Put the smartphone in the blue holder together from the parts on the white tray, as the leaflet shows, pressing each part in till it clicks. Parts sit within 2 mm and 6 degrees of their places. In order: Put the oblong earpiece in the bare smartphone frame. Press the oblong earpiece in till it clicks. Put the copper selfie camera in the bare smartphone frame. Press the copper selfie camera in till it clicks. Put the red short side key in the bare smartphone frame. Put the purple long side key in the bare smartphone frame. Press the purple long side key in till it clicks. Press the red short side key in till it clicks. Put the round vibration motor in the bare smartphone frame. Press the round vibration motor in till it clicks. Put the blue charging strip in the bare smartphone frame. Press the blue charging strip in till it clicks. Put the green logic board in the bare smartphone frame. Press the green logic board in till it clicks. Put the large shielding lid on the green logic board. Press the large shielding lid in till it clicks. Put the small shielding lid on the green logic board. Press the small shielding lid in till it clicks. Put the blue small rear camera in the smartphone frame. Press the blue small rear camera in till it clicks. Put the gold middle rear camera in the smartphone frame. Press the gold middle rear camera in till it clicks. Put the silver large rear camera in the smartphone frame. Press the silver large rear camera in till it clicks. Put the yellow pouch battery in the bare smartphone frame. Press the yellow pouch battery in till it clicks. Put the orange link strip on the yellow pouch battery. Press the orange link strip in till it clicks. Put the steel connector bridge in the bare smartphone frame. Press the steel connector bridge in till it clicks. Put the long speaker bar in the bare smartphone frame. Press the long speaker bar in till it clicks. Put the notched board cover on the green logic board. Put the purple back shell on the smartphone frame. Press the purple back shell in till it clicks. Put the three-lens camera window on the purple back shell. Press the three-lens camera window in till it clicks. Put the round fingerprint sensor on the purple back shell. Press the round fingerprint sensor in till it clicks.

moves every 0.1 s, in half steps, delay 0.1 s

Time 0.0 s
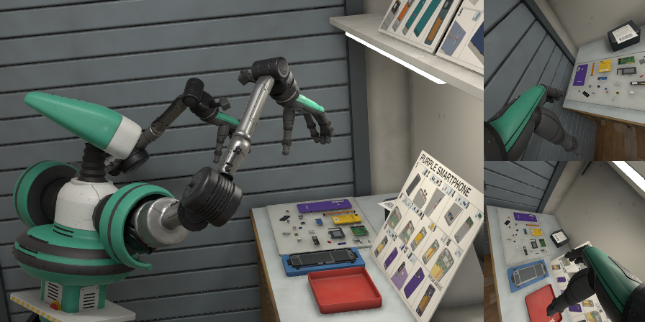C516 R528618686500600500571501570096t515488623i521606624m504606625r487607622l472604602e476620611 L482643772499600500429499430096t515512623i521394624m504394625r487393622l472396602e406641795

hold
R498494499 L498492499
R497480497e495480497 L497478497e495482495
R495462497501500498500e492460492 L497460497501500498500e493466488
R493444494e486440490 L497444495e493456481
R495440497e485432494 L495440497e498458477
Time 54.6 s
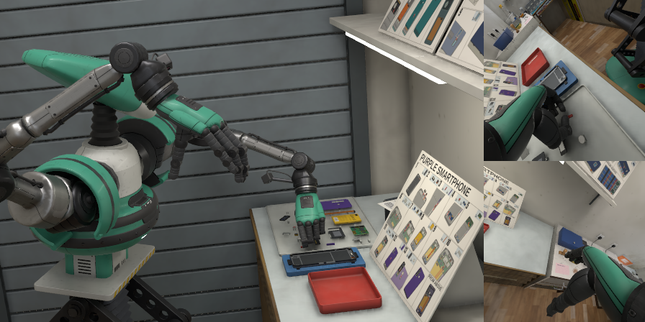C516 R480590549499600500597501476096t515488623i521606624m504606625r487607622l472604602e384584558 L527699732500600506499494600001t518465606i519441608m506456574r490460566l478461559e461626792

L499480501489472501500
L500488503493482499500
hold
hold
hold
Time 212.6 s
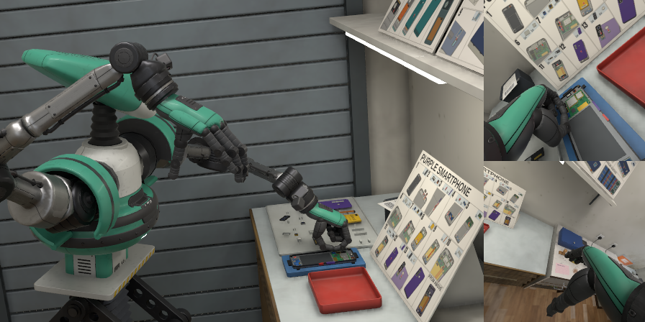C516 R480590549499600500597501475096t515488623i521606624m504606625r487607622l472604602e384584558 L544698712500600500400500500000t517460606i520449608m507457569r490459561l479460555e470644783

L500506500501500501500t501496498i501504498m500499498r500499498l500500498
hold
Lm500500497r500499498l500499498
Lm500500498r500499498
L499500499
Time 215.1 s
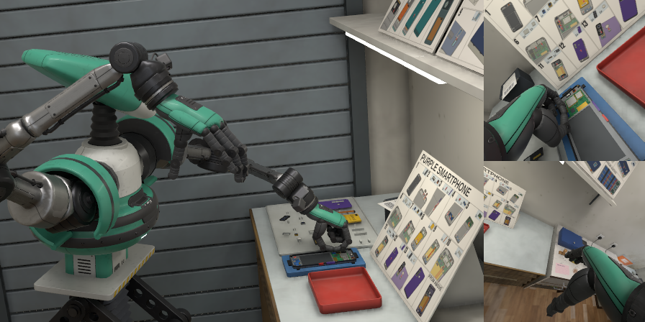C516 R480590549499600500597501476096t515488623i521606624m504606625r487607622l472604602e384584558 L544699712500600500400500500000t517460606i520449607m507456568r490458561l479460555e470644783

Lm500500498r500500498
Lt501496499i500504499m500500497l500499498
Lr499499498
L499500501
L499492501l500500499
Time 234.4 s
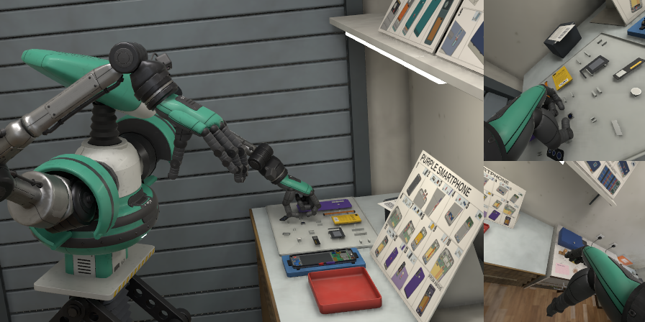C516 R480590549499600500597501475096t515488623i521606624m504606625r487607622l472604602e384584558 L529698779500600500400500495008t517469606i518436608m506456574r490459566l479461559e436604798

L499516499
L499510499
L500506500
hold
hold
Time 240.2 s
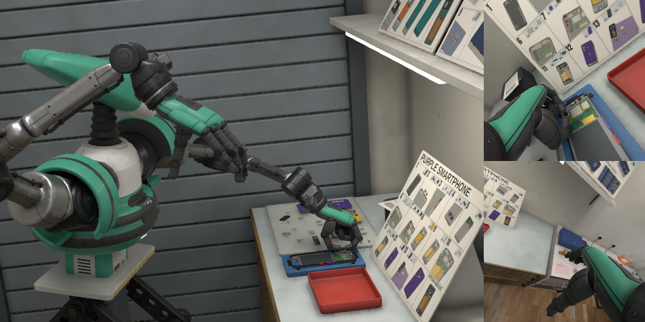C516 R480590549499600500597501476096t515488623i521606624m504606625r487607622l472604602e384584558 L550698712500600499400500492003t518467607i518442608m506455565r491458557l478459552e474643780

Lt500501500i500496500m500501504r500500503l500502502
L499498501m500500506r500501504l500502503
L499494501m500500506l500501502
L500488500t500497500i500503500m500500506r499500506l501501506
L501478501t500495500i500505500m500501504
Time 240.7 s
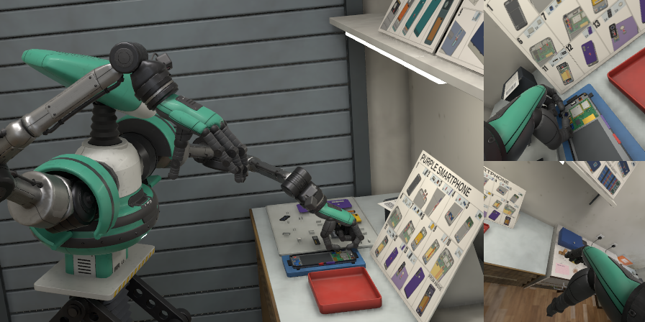C516 R480590549499600500597501476096t515488623i521606624m504606625r487607622l472604602e384584558 L550698712500600499400500492007t518468606i518438608m506456570r491460561l478460555e474643780

L501472501503500500500i500505500
L501470501i501505500r500500501
L503476500i501505500
L501486501t500499500i501505500
Lt500498500i500504500
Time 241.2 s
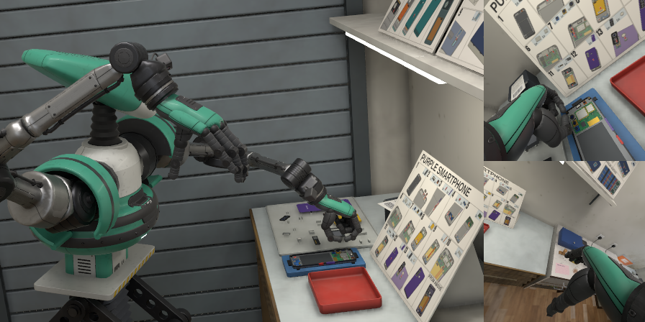C516 R480590549499600500597501475096t515488623i521606624m504606625r487607622l472604602e384584558 L550692713500600500400500492000t518463606i519445608m506457574r490460566l479461560e475641780

L500498500t500497500
Lt500496500
Lt500495500
Lt500499499i500502499
L500500500500506500500t500501499i500501499
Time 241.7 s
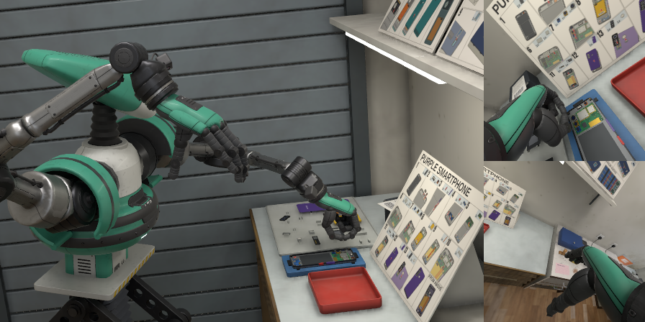C516 R480590549499600500597501476096t515488623i521606624m504606625r487607622l472604602e384584558 L550691713500600500400500492000t518460607i519448609m506457574r490460566l479461560e475641780

L500502500500520500500t500506499i500495499
L500504500500534500500t500509500i499489500
L499504501500538500500t500510501i499487500
L499504501500538500500i499492500
L500504500500538500500t500503500
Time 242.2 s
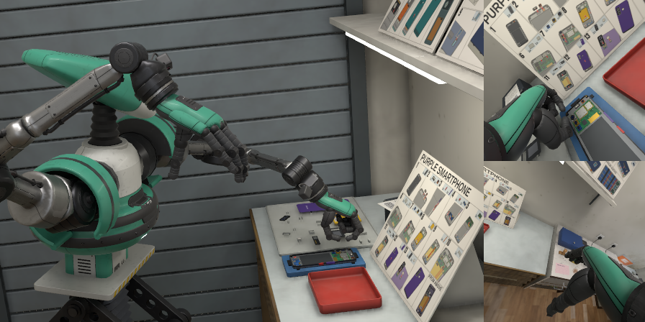C516 R480590549499600500597501476096t515488623i521606624m504606625r487607622l472604602e384584558 L550692713500600501401500512006t518469607i518438608m506457574r490460566l479461560e473640783

L500504500500538500500
L500504500500538500500
L500504500500536500500
L499504499500538500500
L500504500500538500500
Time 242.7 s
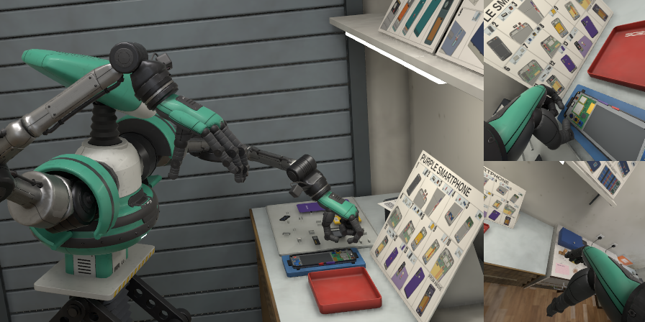C516 R480590549499600500597501476096t515488623i521606624m504606625r487607622l472604602e384584558 L550693713500600501410500544011t518472607i518435608m506457574r490460566l479461560e470638785

L500504500499538499500
L500504500499536499500
L499504501500538500500
L500504500500538500500
L500504500500538500500
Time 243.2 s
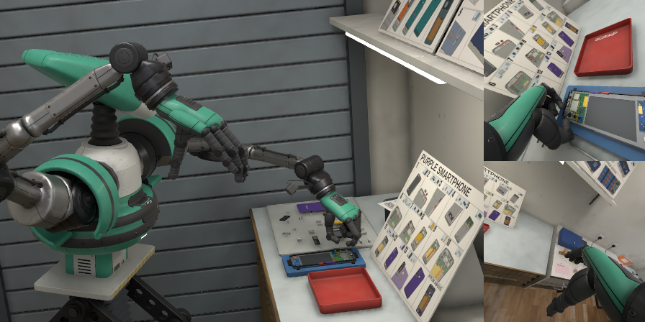C516 R480590549499600500597501475096t515488623i521606624m504606625r487607622l472604602e384584558 L550695713501600501429500571011t518472607i518435608m506457574r490460566l479461560e470637785

L499504499500538500500
L500504500500538500500e514504488
L500504500500538500500
L500504500501538501500
L500506500501538501500
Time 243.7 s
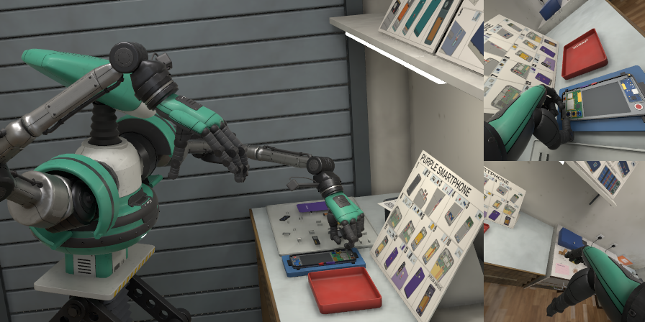C516 R480590549499600500597501476096t515488623i521606624m504606625r487607622l472604602e384584558 L550696712500600500457500590011t518472607i518435608m506457574r490460566l479461560e473639782

L500506500500538500500
L499506501500538500500
L499504501500536500500
L499504499500528500500
L501508499500516500500
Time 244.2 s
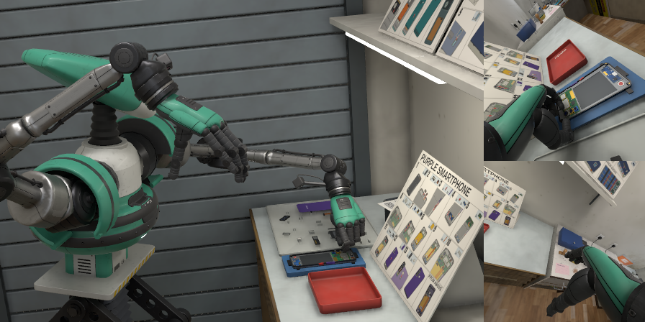C516 R480590549499600500597501476096t515488623i521606624m504606625r487607622l472604602e384584558 L550697712500600500489500599011t518472607i518435608m506457574r490460566l479461560e478642777

L501508501
L500506506
L497500506
L497498506
hold
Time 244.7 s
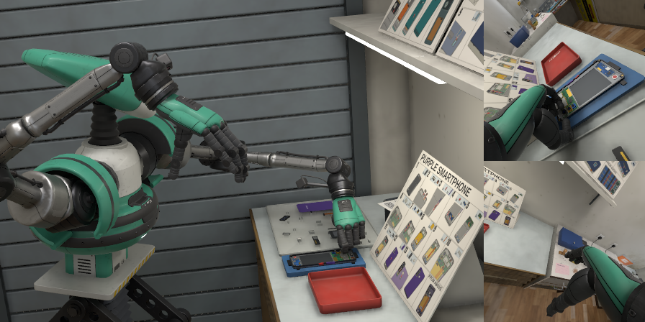C516 R480590549499600500597501476096t515488623i521606624m504606625r487607622l472604602e384584558 L550699713500600500496500600011t518472607i518435608m506457574r490460566l479461560e479643776

L500500503
L501500499
L500500494
L500496492
L500490494
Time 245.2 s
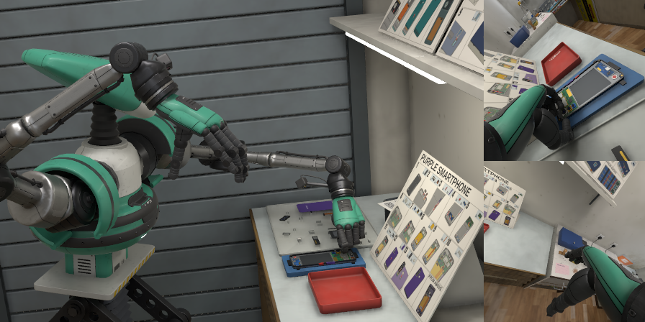C516 R480590549499600500597501475096t515488623i521606624m504606625r487607622l472604602e384584558 L550699713500600500496500600011t518472607i518435608m506457574r490460566l479461560e479643776

L500486497t500495500i500505500
L500482497
L501480496i501505500
L501480496t500498500i501505500
L500480494i501505500
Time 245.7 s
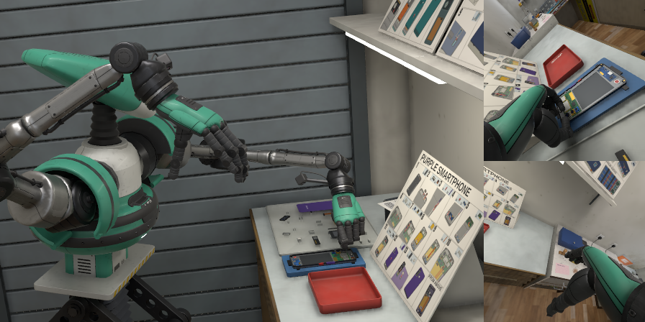C516 R480590549499600500597501476096t515488623i521606624m504606625r487607622l472604602e384584558 L550695712500600500496500600004t518467607i518439608m506457574r490460566l479461560e479642776

L501480493t500498500i500505500
L501484496t500497500i500505500
L500492497t500497500i500505500
Lt500497499
Lt500497499
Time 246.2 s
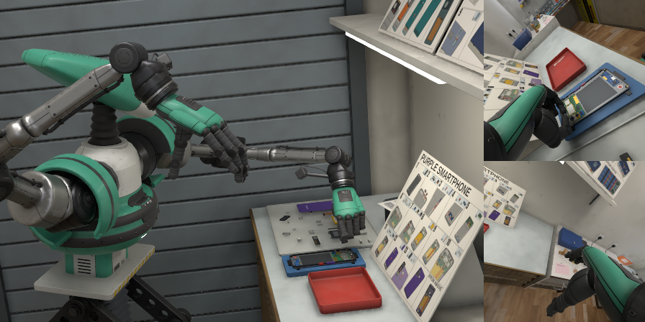C516 R480590549499600500597501476096t515488623i521606624m504606625r487607622l472604602e384584558 L550691711500600500496500600000t518464607i519447608m506457574r490460566l479461560e480642775

Lt500496500i500501499
L500506500t500496500
L503518500500498500500t500496500
L503528500t500499498i500503498m500500499r500500499l500500499e503502497
L503530500500498500500i501504498m500500497r500500497l500500498
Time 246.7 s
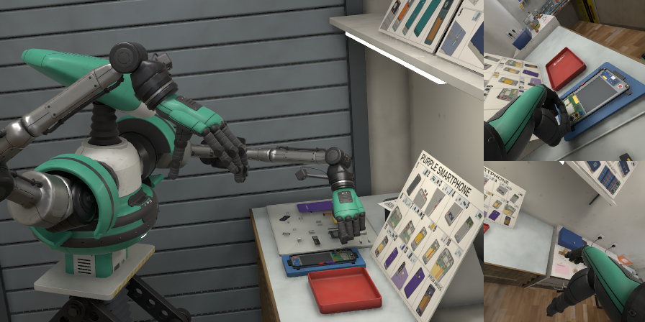C516 R480590549499600500597501475096t515488623i521606624m504606625r487607622l472604602e384584558 L550693710500600500495500600000t517460607i519448608m506457574r490460566l479461560e480642775

L503524500t501499498l500500497
L500518500t500498499m500500497r500500497
L500512500m500500497r500499497l500499498
L500510500
L500508500l500499499
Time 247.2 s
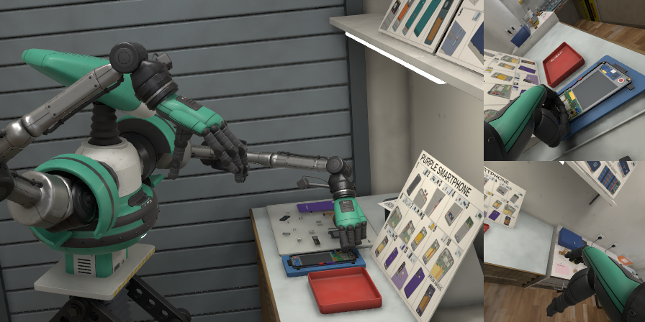C516 R480590549499600500597501476096t515488623i521606624m504606625r487607622l472604602e384584558 L551698710500600500494500600000t517461606i520449608m506457570r490459562l479461556e480643774

Lt501496498i501503498m500499498r500500499l500499499
Lm500500497r500499498l500499498
Lm500500497r500499497
Lt500496499m500500498l501499498
L499500501
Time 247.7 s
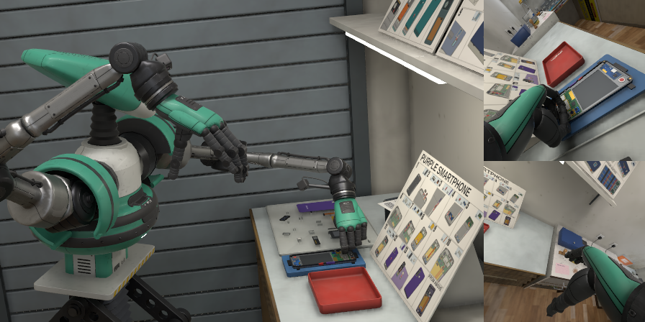C516 R480590549499600500597501475096t515488623i521606624m504606625r487607622l472604602e384584558 L551699710500600500494500600000t518460605i521450607m506456566r490458559l478459554e480643774

L499488501i499503499m500499499r500500499
L499474501
L500460500
L500458500
L500460500
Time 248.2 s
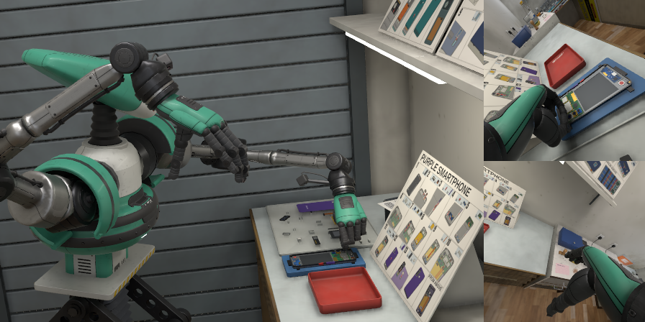C516 R480590549499600500597501476096t515488623i521606624m504606625r487607622l472604602e384584558 L551695711500600500494500600000t517460606i519449607m507455565r490458558l479459553e480642775

L499472499
hold
L500496500
Lt501498499i501502499m500500501l500501500
Lm500501502r500500501l500501501
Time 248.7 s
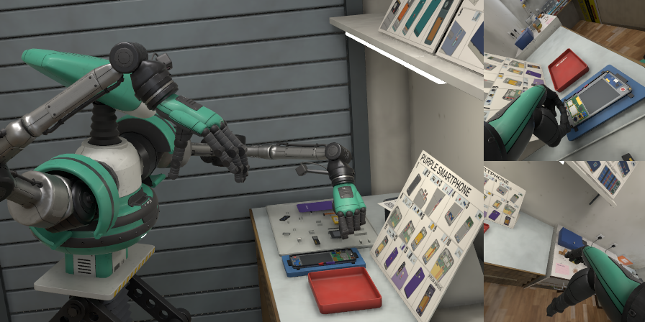C516 R480590549499600500597501475096t515488623i521606624m504606625r487607622l472604602e384584558 L551689710500600500494500600000t517460606i519449607m507455565r490458558l479459553e480640775

Lt501500500i500500501
Lt501506507i498489512m499503512r500500502
Lt498525517i498468518m498494535l500500501
Lt498539517i501456514m498458554r500502503l501501502
Lt499540509i506460503m499443544r500501503l501502503
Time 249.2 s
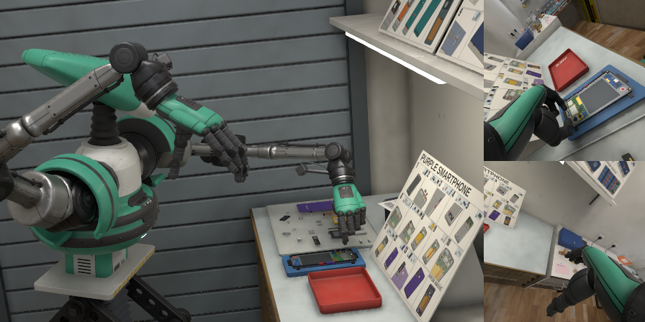C516 R480590549499600500597501475096t515488623i521606624m504606625r487607622l472604602e384584558 L551689710500600500494500600020t517476620i517426625m506456593r490458560l478460554e480640775

Lt500527501m501448520l501502503
Lt499513498m503472503r500500502l500501503
Lt498505498i501497499r500500502
Lt499502499i500499500r500500502
Lt499497501i500503501m501500500r500500502l500499502
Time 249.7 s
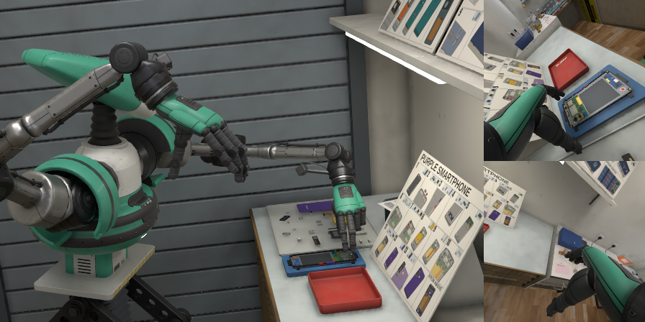C516 R480590549499600500597501475096t515488623i521606624m504606625r487607622l472604602e384584558 L551689710500600500494500600096t515511623i524395624m506395626r490459564l479462558e480640775

L502500518t500490501i500511501m500506499l500499501
L506500544t500484501i500515501m500511499
L510500572i500512500m500511500
L513500593t500490500i500511500m500513500
L513500604i500505500m500512500
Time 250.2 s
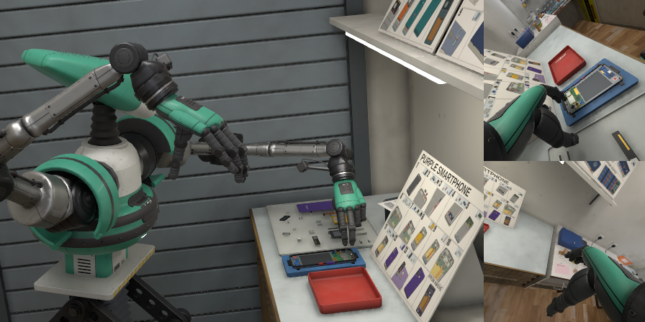C516 R480590549499600500597501476096t515488623i521606624m504606625r487607622l472604602e384584558 L552689720500600500494500600072t515496624i523411625m506406625r490459566l479461559e479640777

L515500608t500495500i500504500m500505500
L516500607t500499500i500501500e498486509
L516500607t500495500i500503500m500501500r500500499l500500499
L516500607t500499500i500501500m500503500r500500501l501500500
L515500605t500496500i500502500r500501500
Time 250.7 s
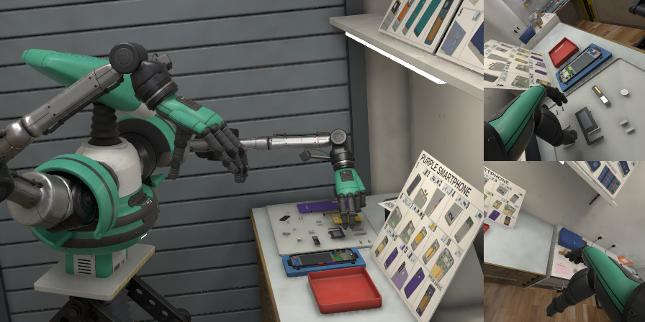C516 R480590549499600500597501475096t515488623i521606624m504606625r487607622l472604602e384584558 L556689748500600499494501600058t515489625i523417625m506415625r490459565l478461559e476637780

L515502603t500501500i501500500r500500501l500500501
L514502597
L514502580i500499500
L511504559
L506504532
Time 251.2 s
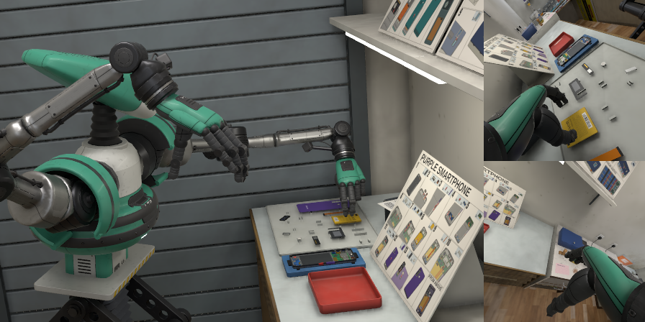C516 R480590549499600500597501475096t515488623i521606624m504606625r487607622l472604602e384584558 L560689771500600499494501600057t515489625i524417625m506417625r490460566l478461560e482636775

L502502513
hold
hold
hold
hold
L500512500
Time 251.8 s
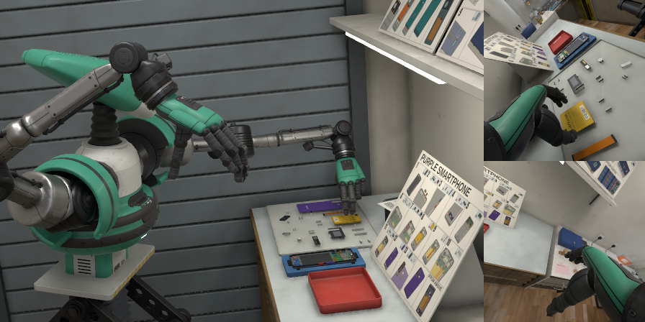C516 R480590549499600500597501475096t515488623i521606624m504606625r487607622l472604602e384584558 L560690774500600500494500600058t515489625i524417625m506417625r490459566l478461560e486634771

L499524501
L497528500
L499522499
L500516500
L500510500
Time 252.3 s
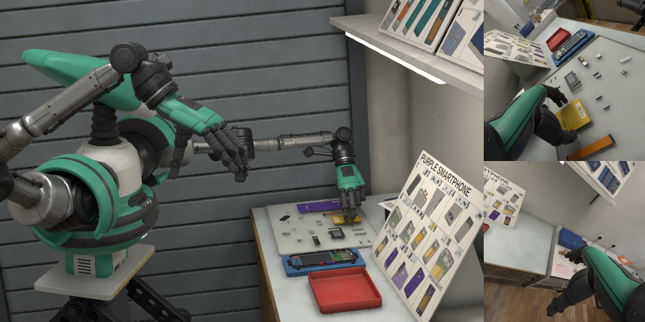C516 R480590549499600500597501475096t515488623i521606624m504606625r487607622l472604602e384584558 L560695774500600500494500600058t515489625i524417625m506417625r490459566l478461560e486636770

L500504500
L500502500501502501500
hold
hold
hold
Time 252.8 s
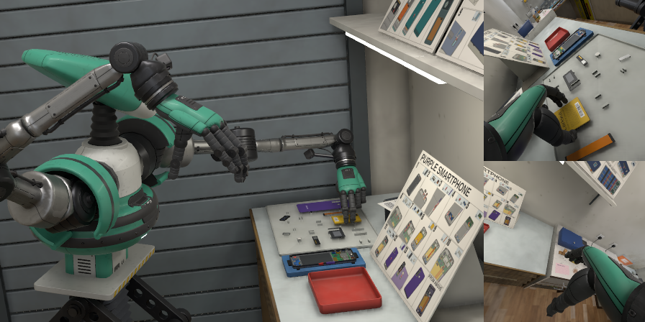C516 R480590549499600500597501475096t515488623i521606624m504606625r487607622l472604602e384584558 L560696774499600500495500600058t515489625i524417625m506417625r490459566l478461560e488636768

Lt500497500i500503500m500503500
Lt500495500i500505500m500505500
Li500505500m500505500
Lt500500499i500501500m500501500
Lt500495500i500502500m500502500r500500499l500500499
L499500501t500492499m500502499r500500497l501500497
Li500504499m500504499
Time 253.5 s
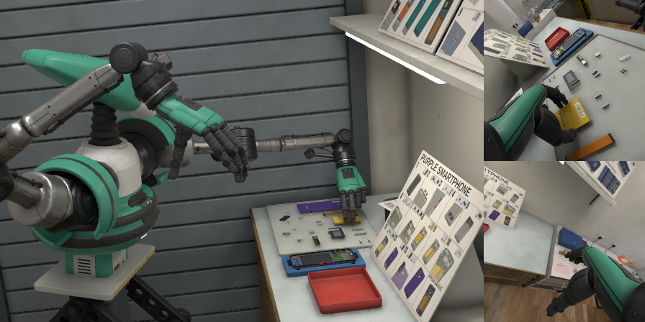C516 R480590549499600500597501475096t515488623i521606624m504606625r487607622l472604602e384584558 L560696774499600500495500600051t515486624i524420626m506420625r490459566l478461559e488636768

Lt500493499m500504499r500500497l501500497
L500498500t500494500i500504500m500504500r500500497l500499498
L500496500t501494500i500504500m500505500
L500494500t501493499r500499498l500499498
L500490500t501492499i499504500m500506499r500499498
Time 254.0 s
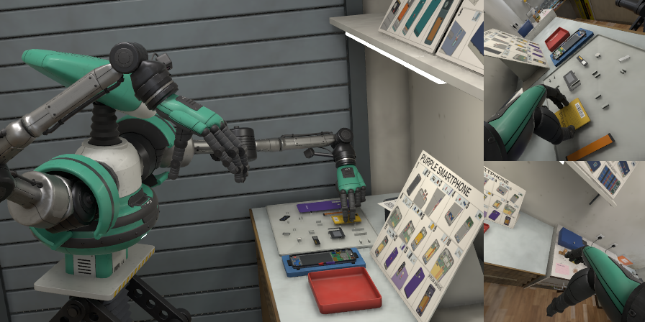C516 R480590549499600500597501476096t515488623i521606624m504606625r487607622l472604602e384584558 L560696774499600500495500600043t515481624i524425625m506422625r490460561l479460555e488636768

L500486500t501490498r500499498l500499498
L500480500t501489498i499505499m500507498r499499498l500499498
L499478499t501488498r499499498
L499484499r500499498l500500498
Lr500499498
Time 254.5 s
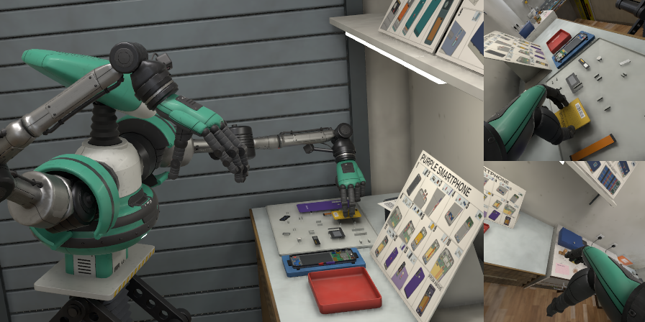C516 R480590549499600500597501476096t515488623i521606624m504606625r487607622l472604602e384584558 L560692774499600500495500600042t515481624i523425625m506423625r490458558l478459552e487635770

L499498501
hold
L500498497
L493496478
L482492454e450508552
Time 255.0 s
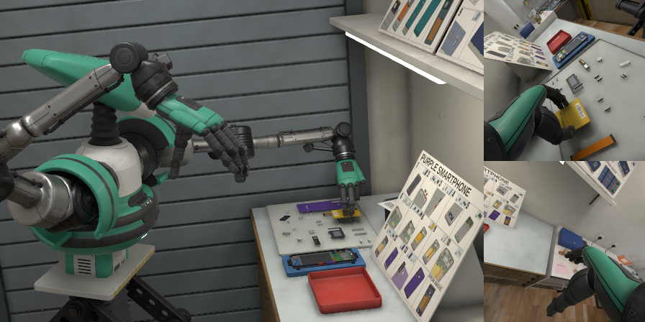C516 R480590549499600500597501475096t515488623i521606624m504606625r487607622l472604602e384584558 L560691774499600500495500600042t515481624i523425625m506423625r490457556l478459551e486635771

L470490426500498500500e436504564
L462494408e442496555
L458496397
L457498396
L460498396
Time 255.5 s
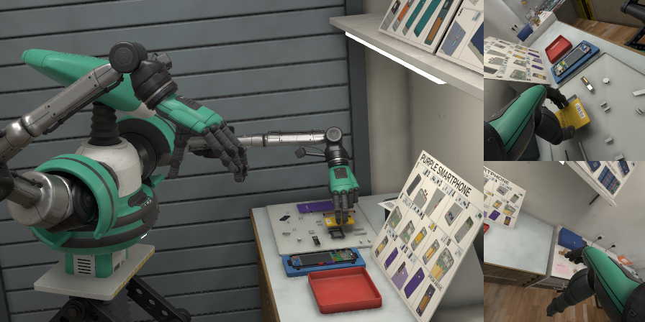C516 R480590549499600500597501475096t515488623i521606624m504606625r487607622l472604602e384584558 L552690753499600501494499600042t515481624i523425625m506423625r490457556l478459551e473635783

L460498399497498500500
L460498399
L458498397
L458500397
L460500399
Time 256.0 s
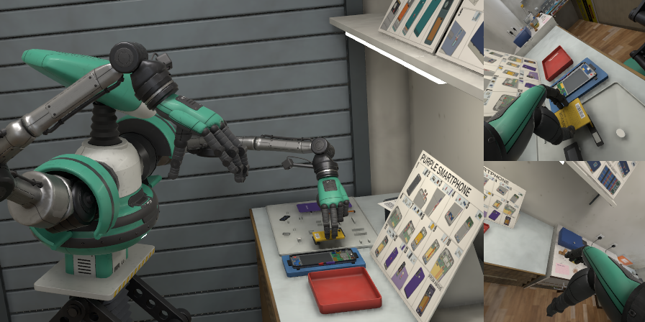C516 R480590549499600500597501476096t515488623i521606624m504606625r487607622l472604602e384584558 L542690728499600501493499600042t515481624i523425625m506423625r490457556l478459551e469635787

L463500404
L466502412497498500500
L473504429e512506490
L481506450
L490502475
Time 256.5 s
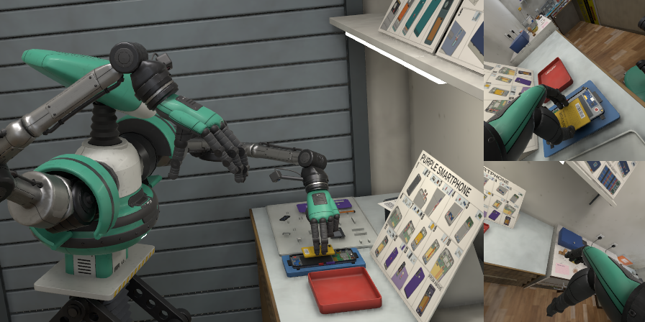C516 R480590549499600500597501476096t515488623i521606624m504606625r487607622l472604602e384584558 L533691706499600500492500600042t515481624i523425625m506423625r490457556l478459551e471638784

L495502490
hold
hold
L500504503
L500510503
L497514503500500497500
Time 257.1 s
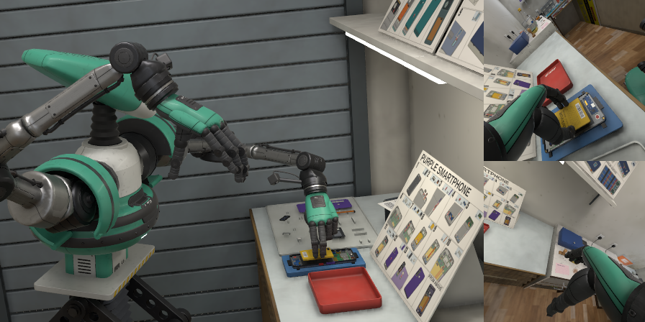C516 R480590549499600500597501476096t515488623i521606624m504606625r487607622l472604602e384584558 L532691704499600500492500600042t515481624i523425625m506423625r490457556l478459551e472638784

L497512500
L499508501
hold
L499502501
hold
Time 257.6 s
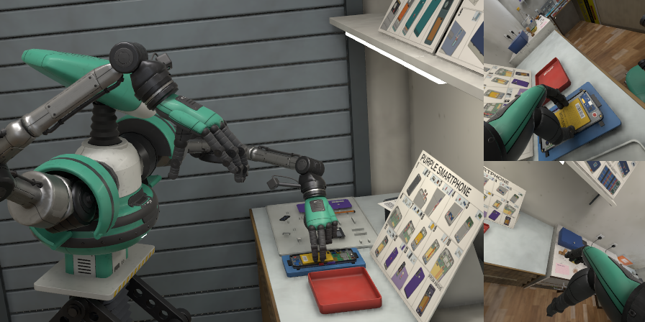C516 R480590549499600500597501476096t515488623i521606624m504606625r487607622l472604602e384584558 L532694704501600500492501600042t515481624i523425625m506423625r490457556l478459551e471639784

L500500500
hold
Ll500499500
Lt501492499i500502500m500505499r500501501l500500501
Lt501499500i500498501m500501500r500502504l500501503
Lt500504500i500496500m500498500r500501506l501502507
Lt500505500i500495500m500497500r500501505l501502506
Lt500506500i500495500r500500502
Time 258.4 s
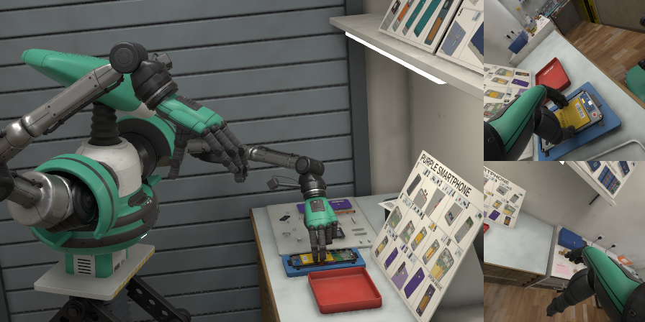C516 R480590549499600500597501476096t515488623i521606624m504606625r487607622l472604602e384584558 L532694704501600500492500600043t515481624i523424625m506422625r490459560l478460555e471639784

Lt500505500i500498500m500499500r500500502l500500502
Lt501505500r500500502
Li500501500r500500502
L499494501r500500502
L499488501t500499501i500503500m500503500r500501502
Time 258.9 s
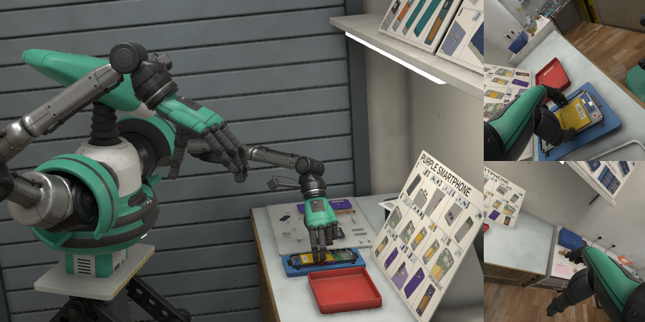C516 R480590549499600500597501475096t515488623i521606624m504606625r487607622l472604602e384584558 L532694704501600500492500600050t515485624i523420625m506420625r490459565l478461559e471639784

L500478503500498500500t500495501i500508500m500509500r500501501
L499472501t500489500i500507500m500505500
L500470500t500495500m500505500
L500476500500500503500t500495500i500504500m500504500
L500486500t500498500i500501500m500502500
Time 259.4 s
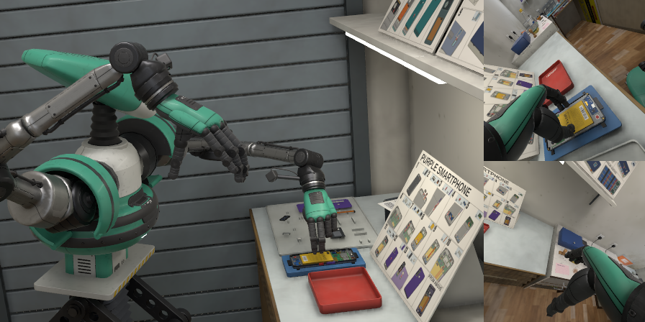C516 R480590549499600500597501476096t515488623i521606624m504606625r487607622l472604602e384584558 L532688704501600500492500600036t515479625i523428625m506428625r490460566l478461559e471637785

L500494500t500491498i500504499m500504498r500500498l501500499
Lt500498500i500501500m500501500r500499500l501500500
Lt500495499i500503500m500503500r500500499
L500502500t500503501i500500501m500499501r500500501
L499512499501498499500
L499524499m500499500
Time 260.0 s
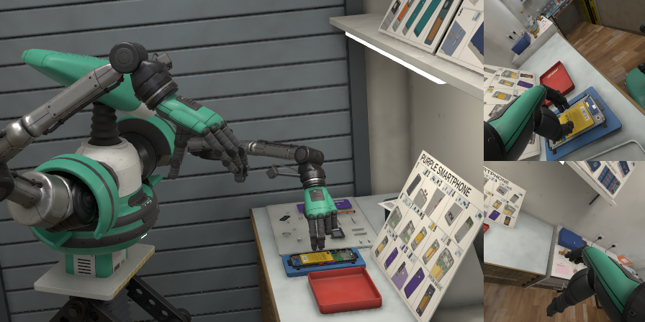C516 R480590549499600500597501475096t515488623i521606624m504606625r487607622l472604602e384584558 L532687704499600500492500600026t515473624i523432625m506432625r490460565l479461559e471637784

L499528501
L499526501
L499520501
L500514500
L501510499
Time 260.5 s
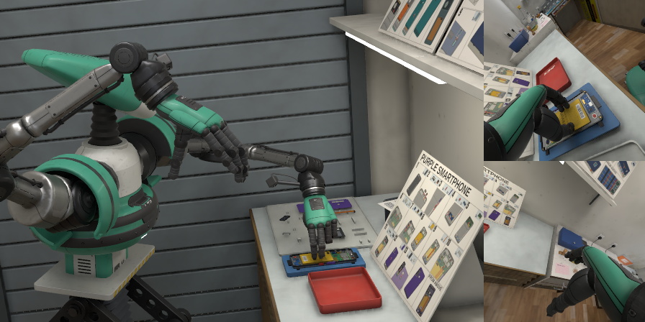C516 R480590549499600500597501475096t515488623i521606624m504606625r487607622l472604602e384584558 L532693704500600500491500600030t515475625i523431626m506431625r490460566l479461559e471638784

L500510500
hold
Lt499499499i501499499
hold
hold
L500496500i500499500
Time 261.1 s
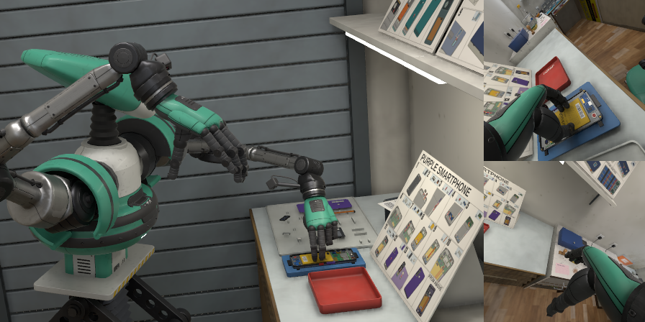C516 R480590549499600500597501476096t515488623i521606624m504606625r487607622l472604602e384584558 L532694704500600501491499600030t516476624i524431625m506431625r490460566l479461559e471639784

L500484500t499497500i499500500m500502500
L500468500t500492499i499503500m500504499r500500497l500500498
L499460501t501487497i499506499m500507498
L499458501t500503501i500499501m500498501r500500501l500500501
L500464500m500496501r500500502
